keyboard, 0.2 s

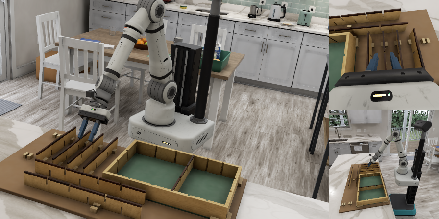R -227 717 1412, -22 73 -64, -95 0 33, 34. Base. Camera 835, 4 38 93, 99 -11 0

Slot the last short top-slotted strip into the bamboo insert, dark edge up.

> a1 f17 w1
